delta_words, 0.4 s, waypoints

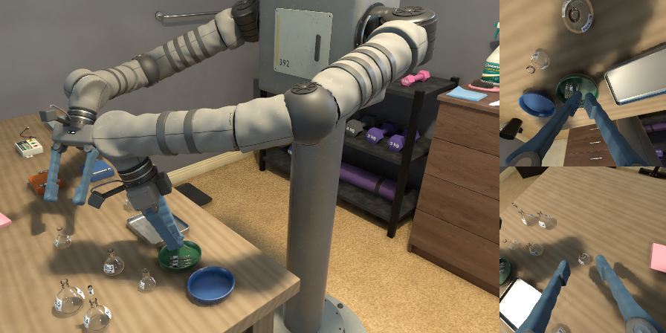R -404 449 737, -11 78 -62, -98 0 18, 51. L -156 507 658, 31 95 5, -12 -1 99, 5. Camera 550, 0 45 89, 100 0 0

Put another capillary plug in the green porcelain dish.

R right 0 tipaway 0 L right 1 down 7 tipaway 0 open 14
